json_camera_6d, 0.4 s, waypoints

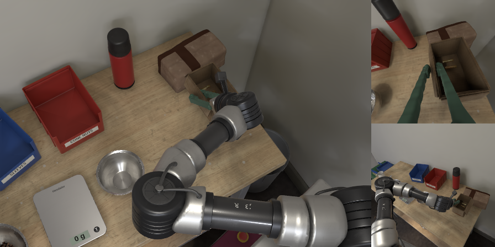R 38 -78 1323, -40 -18 90, 85 -45 29, 15. Camera 1271, 4 -47 -88
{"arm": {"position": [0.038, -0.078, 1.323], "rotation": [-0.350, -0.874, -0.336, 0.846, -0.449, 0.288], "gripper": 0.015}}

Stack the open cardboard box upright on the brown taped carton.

{"arm": {"position": [0.014, -0.175, 1.314], "rotation": [-0.368, -0.861, -0.351, 0.828, -0.476, 0.297], "gripper": 0.012}}
